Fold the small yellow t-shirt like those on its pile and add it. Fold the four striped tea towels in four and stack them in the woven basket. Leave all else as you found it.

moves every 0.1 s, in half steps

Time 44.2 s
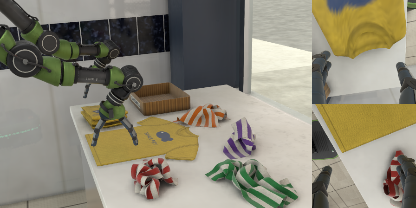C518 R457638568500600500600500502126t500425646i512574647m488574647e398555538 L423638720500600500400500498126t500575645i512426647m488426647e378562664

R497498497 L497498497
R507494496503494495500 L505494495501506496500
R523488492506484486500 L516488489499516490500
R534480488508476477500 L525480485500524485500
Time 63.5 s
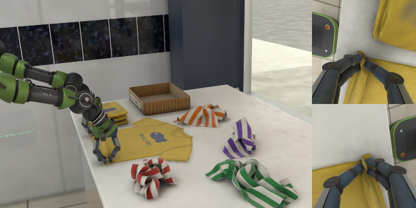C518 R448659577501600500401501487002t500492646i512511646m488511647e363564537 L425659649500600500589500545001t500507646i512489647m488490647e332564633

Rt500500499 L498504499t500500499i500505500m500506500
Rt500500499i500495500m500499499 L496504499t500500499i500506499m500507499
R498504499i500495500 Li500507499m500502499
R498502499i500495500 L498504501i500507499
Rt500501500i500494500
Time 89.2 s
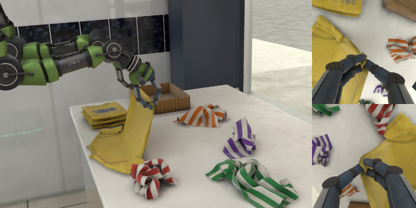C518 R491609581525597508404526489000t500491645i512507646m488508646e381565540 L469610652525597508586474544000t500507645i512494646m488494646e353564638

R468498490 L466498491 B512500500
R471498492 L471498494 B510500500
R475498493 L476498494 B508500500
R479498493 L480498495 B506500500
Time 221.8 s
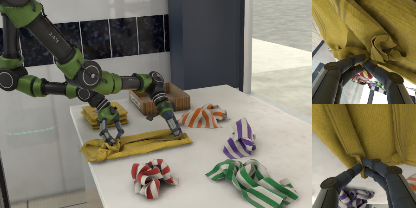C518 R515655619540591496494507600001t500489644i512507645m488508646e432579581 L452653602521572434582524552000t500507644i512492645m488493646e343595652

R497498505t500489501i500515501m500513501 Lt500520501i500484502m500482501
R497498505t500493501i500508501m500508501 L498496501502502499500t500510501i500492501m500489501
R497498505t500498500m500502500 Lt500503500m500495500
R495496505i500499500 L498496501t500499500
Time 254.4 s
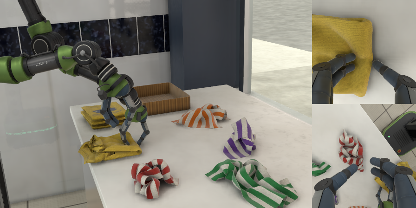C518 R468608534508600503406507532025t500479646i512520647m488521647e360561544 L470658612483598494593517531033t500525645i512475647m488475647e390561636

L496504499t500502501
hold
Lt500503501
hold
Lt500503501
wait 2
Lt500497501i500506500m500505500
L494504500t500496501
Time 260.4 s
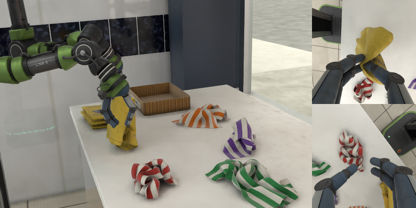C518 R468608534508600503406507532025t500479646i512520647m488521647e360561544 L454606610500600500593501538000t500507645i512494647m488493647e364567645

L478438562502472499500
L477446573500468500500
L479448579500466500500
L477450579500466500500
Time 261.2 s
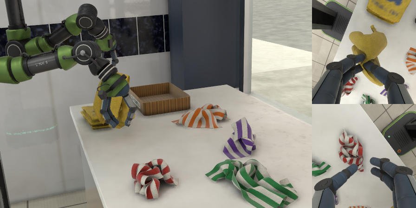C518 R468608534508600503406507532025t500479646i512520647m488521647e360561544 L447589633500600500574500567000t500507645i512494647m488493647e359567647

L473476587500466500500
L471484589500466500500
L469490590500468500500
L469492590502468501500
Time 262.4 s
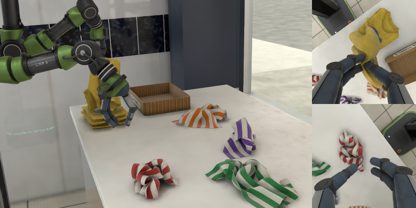C518 R468608534508600503406507532025t500479646i512520647m488521647e360561544 L435584675500600499531500595000t500507645i512494647m488493647e353567646

L467502590501468502500
L465504591501468502500
L465506589501468502500
L465506589502468499500
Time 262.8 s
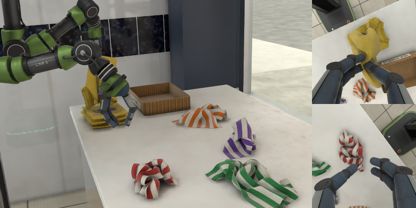C518 R468608534508600503406507532025t500479646i512520647m488521647e360561544 L430585689500600499514501599000t500507645i512494647m488493647e355567645

L465506589502468499500
L465506589502468499500
L464506587502468501500
L465506589502468501500
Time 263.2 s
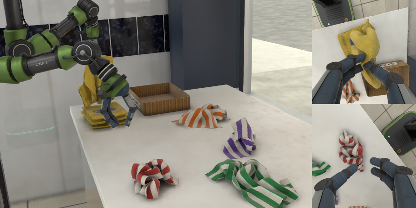C518 R468608534508600503406507532025t500479646i512520647m488521647e360561544 L425586703500600499497501600000t500506645i512494647m488493647e358567646

L465506589502468501500
L465508589502468499500
L466512586502468499500
L465520583500468500500
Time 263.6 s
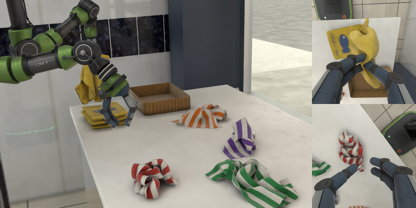C518 R468608535508600503406507532025t500479646i512520647m488521647e360561544 L420588717500600499480501598000t500506645i512494647m488493647e363567649

L469532580500468500500
L471540573501470502500
L479532552502478501500
L487518529
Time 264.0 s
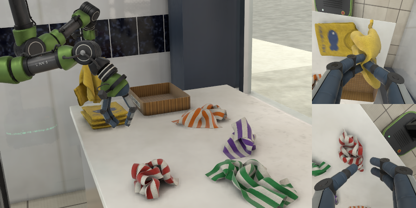C518 R468608535508600503406507532025t500479646i512520647m488521647e360561544 L415593729500600499465501594000t500506645i512494647m488493647e366567653

L494506510502494499500
hold
hold
L498498499
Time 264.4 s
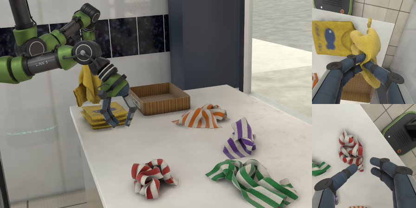C518 R468608535508600503406507532025t500479646i512520647m488521647e360561544 L415594730500600500462500593000t500506645i512494647m488493647e366566654

hold
hold
hold
hold
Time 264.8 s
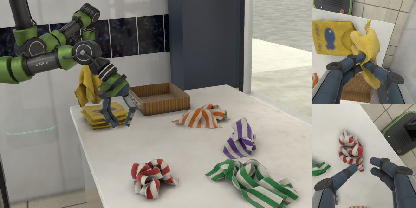C518 R468608535508600503406507532025t500479646i512520647m488521647e360561544 L415594730500600500462500593000t500506645i512494647m488493647e366566654

L497496497
hold
hold
hold
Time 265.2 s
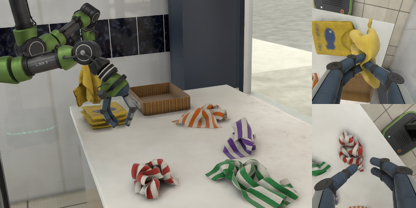C518 R468608535508600503406507532025t500479646i512520647m488521647e360561544 L415594730500600500462500593000t500506645i512494647m488493647e366566654

hold
hold
hold
hold
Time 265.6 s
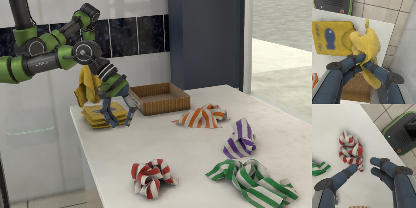C518 R468608535508600503406507532025t500479646i512520647m488521647e360561544 L415594730500600500462500593000t500506645i512494647m488493647e366566654

hold
hold
hold
hold
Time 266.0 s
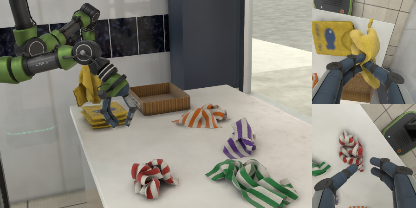C518 R468608535508600503406507532025t500479646i512520647m488521647e360561544 L415594730500600500462500593000t500506645i512494647m488493647e366566654

hold
hold
hold
hold
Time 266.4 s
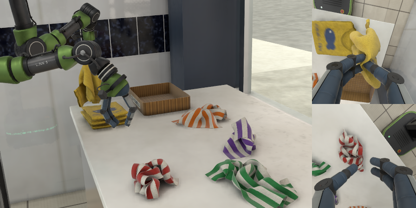C518 R468608535508600503406507532025t500479646i512520647m488521647e360561544 L415594730500600500462500593000t500506645i512494647m488493647e366566654

hold
hold
hold
hold
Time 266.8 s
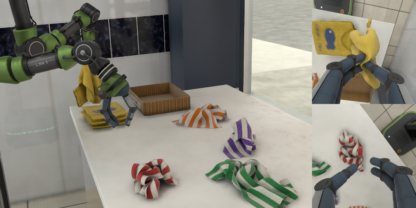C518 R468608535508600503406507532025t500479646i512520647m488521647e360561544 L415594730500600500462500593000t500506645i512494647m488493647e366566654

hold
hold
hold
hold
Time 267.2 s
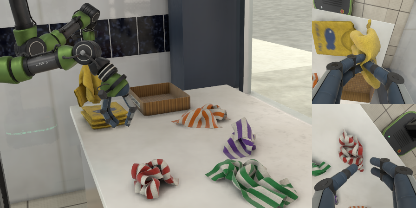C518 R468608535508600503406507532025t500479646i512520647m488521647e360561544 L415594730500600500462500593000t500506645i512494647m488493647e366566654

hold
hold
hold
hold
hold
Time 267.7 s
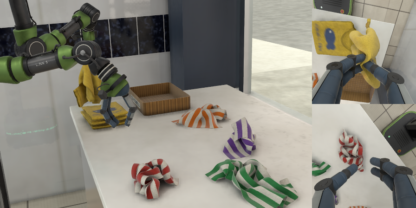C518 R468608535508600503406507532025t500479646i512520647m488521647e360561544 L415594730500600500462500593000t500506645i512494647m488493647e366566654

hold
hold
hold
hold
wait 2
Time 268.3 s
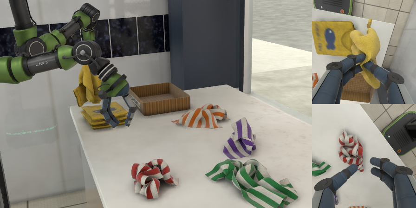C518 R468608535508600503406507532025t500479646i512520647m488521647e360561544 L415594730500600500462500593000t500506645i512494647m488493647e366566654

L498500501
L494512508
L488526518
L486538523
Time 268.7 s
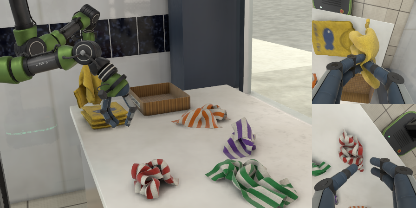C518 R468608535508600503406507532025t500479646i512520647m488521647e360561544 L414596732500600500462500593000t500506645i512494647m488493647e366566654

L486544523502498499500
L489548513
L496548499
L504542484504500501500
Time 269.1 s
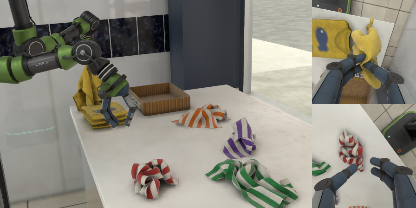C518 R468608535508600503406507532025t500479646i512520647m488521647e360561544 L413604734500600500462500592000t500506645i512494647m488493647e365567653

L510532470506500500500
L515524458509500502500
L517518449511500503500
L518512447511500503500
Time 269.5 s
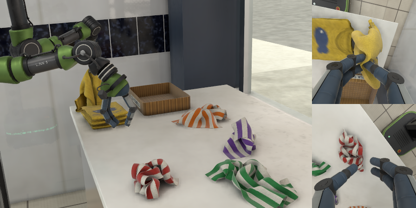C518 R468608535508600502406507532025t500479646i512520647m488521647e360561544 L415608728499600505462495592000t500506645i512494647m488493647e363567650

L520512445511500503500
L520510446511500503500
L520512446511500503500
L521512448511500503500
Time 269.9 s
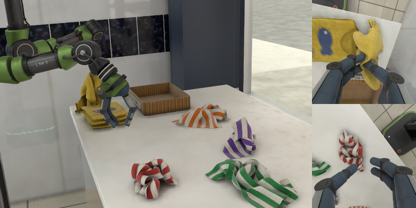C518 R468608534508600503406507532025t500479646i512520647m488521647e360561544 L419610720497599511462488592000t500506645i512494647m488493647e359567646

L521516448511500503500
L521518448511500503500
L521520448511500503500
L519520449511500503500
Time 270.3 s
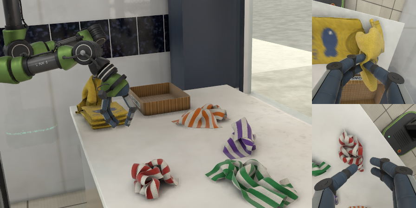C518 R468608534508600503406507532025t500479646i512520647m488521647e360561544 L422613712495598517463482591000t500506645i512494647m488493647e356567645

L519522449511500503500
L519522449511500503500
L519522451511500503500
L519524451511500503500
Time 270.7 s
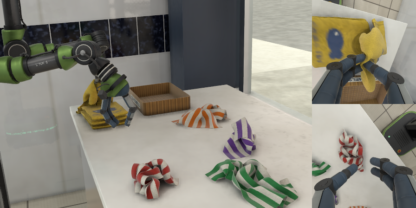C518 R468608534508600503406507532025t500479646i512520647m488521647e360561544 L425616705493597524463475590000t500506645i512494647m488494647e355567645

L519524451511500503500
L520528453509500504500
L518530453509500504500
L519530455509500504500
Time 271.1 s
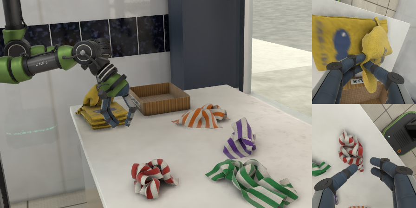C518 R468608534508600503406507532025t500479646i512520647m488521647e360561544 L428621697491595529464469588000t500506645i512494647m488494647e356567646

L516532454509500504500
L517532456509500504500
L517530458509500502500
L512522468507500502500
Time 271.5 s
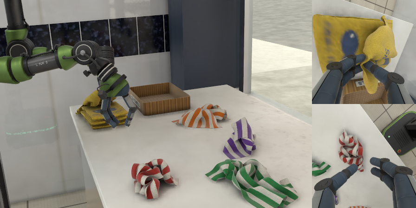C518 R468608534508600503406507532025t500479646i512520647m488521647e360561544 L431626691489593534464464586000t500506645i512494647m488494647e358567647

hold
hold
hold
hold
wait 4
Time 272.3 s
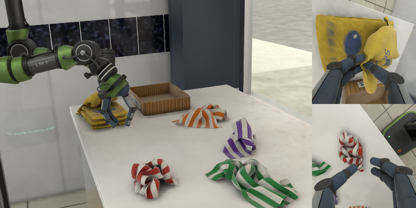C518 R468608534508600503406507532025t500479646i512520647m488521647e360561544 L432627689489593535464463586000t500506645i512494647m488494647e360567647

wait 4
L502506491502500499500
L506512484
L509518479504500499500
L510520476
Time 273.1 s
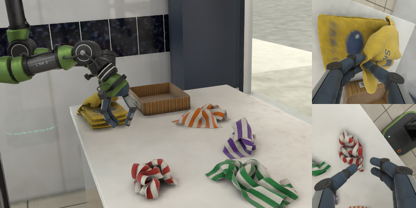C518 R468608534508600503406507532025t500479646i512520647m488521647e360561544 L433628688489592536464462585000t500506645i512494647m488494647e361567647

L509522474504500501500
L507522475
L507520475
L509520474502500499500
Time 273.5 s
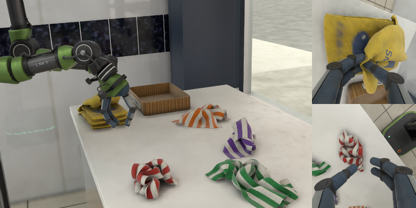C518 R468608534508600503406507532025t500479646i512520647m488521647e360561544 L434632684488592538465460585000t500506645i512494647m488494647e363567647

L509520474
L509522474
L508522477
L508522477
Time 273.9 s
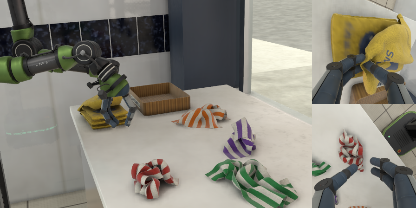C518 R468608534508600503406507532025t500479646i512520647m488521647e360561544 L436635680489591539465460584000t500506645i512494647m488494647e366567647

L508522477
L507522475
L507522475
L508520477
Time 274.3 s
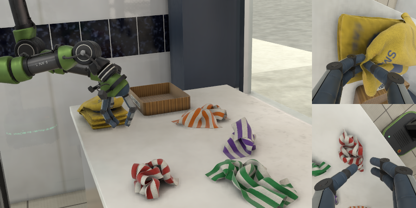C518 R468608534508600503406507532025t500479646i512520647m488521647e360561544 L437639676488591539465460584000t500506645i512494647m488494647e369566646

L506514484
L503508489
hold
L499500498500500500500
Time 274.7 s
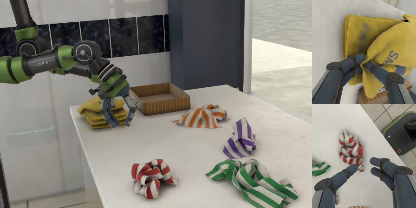C518 R468608534508600503406507532025t500479646i512520647m488521647e360561544 L438641674488591539465460584000t500506645i512494647m488494647e371566646

hold
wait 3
L497474505494502500500
L494446510489506499500
L492424515483508499500
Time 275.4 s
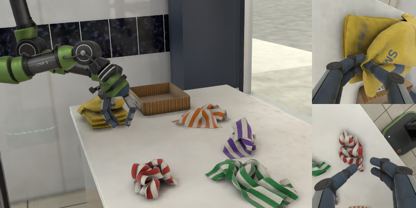C518 R468608534508600503406507532025t500479646i512520647m488521647e360561544 L439638675489592537465462586000t500506645i512494647m488494647e369566646

L490416515481512499500
L489412513479518500500
L492412508479526500500
L491412507477532500500
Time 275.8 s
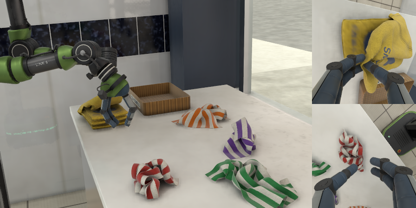C518 R468608534508600503406507532025t500479646i512520647m488521647e360561544 L437625677492596527473472592000t500506645i512494647m488494647e361567647

L493412504477536500500
L493412504477536500500
L493414504479538500500
L494418500480538502500
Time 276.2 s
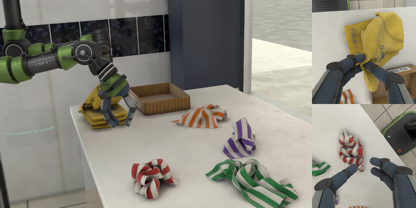C518 R468608534508600503406507532025t500479646i512520647m488521647e360561544 L437612677496599516491484598000t500506645i512494647m488494647e355567647

L492424492484540501500
L493436477487540499500
L492448463491542496500
L491458453493542496500
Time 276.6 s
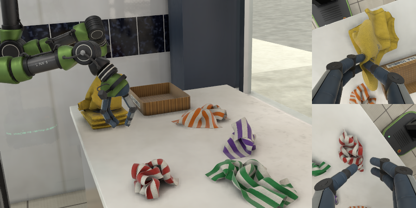C518 R468608534508600503406507532025t500479646i512520647m488521647e360561544 L436601675498600509513492599000t500506645i512494647m488494647e351566646

L491462446493544496500
L491464446495544497500
L493464446495544495500
L493464446495542495500
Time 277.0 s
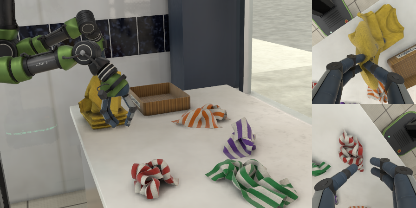C518 R468608534508600503406507532025t500479646i512520647m488521647e360561544 L435596666502600506535494593000t500506645i512494647m488494647e345566647

L492466444495542495500
L491476438495540497500
L486490429498538499500
L484502421499536498500
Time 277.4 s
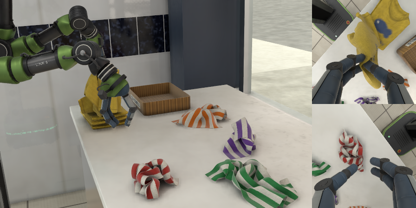C518 R468608534508600503406507532025t500479646i512520647m488521647e360561544 L434592657505600503555495584000t500506645i512494647m488494647e341565649

L483510418502534499500
L482512416502534499500
L482514416501534498500
L482514414501534498500
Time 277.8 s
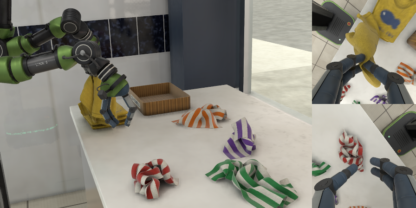C518 R467608534508600503406507532025t500479646i512520647m488521647e360561544 L432593644506600503569494572000t500506645i512494647m488494647e338564654

L482514414501534498500
L482514414502532499500
L482516414500532500500
L482516414500532500500
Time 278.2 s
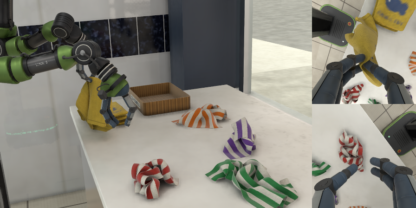C518 R467608534508600503406507532025t500479646i512520647m488521647e360561544 L429596631507600504581492559000t500506645i512494647m488494647e339564660

L482516414500532500500
L478518417501530502500
L475524420499526502500
L472530423497522505500
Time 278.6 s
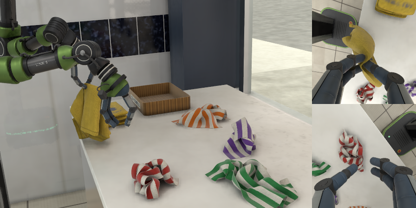C518 R468608534508600503406507532025t500479646i512520647m488521647e360561544 L426599617507600503589492545000t500506645i512494647m488494647e343564662

L469534426498518507500
L467536428496516509500
L466538431497514511500
L471542433496514509500
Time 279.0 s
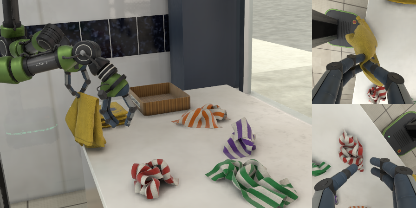C518 R468608534508600503406507532025t500479646i512520647m488521647e360561544 L421604606504600502593496536000t500506645i512494647m488494647e347565662

L475548441498512509500
L487560454
L501570468
L519570486
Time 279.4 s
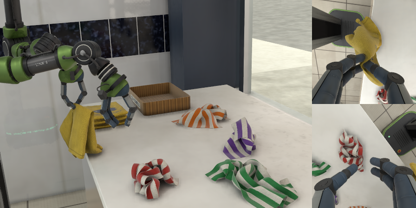C518 R468608534508600503406507532025t500479646i512520647m488521647e360561544 L419613598500600501595500532000t500506645i512494647m488494647e351565660

L537562500498500501500
L553550512
L566540519
L573536523
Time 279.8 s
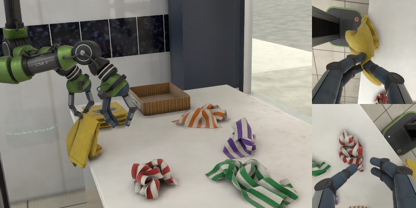C518 R468608534508600503406507532025t500479646i512520647m488521647e360561544 L426622599499600501595501532000t500506645i512494647m488494647e352566657

L575532524
L577532524
L576532526
L574536525
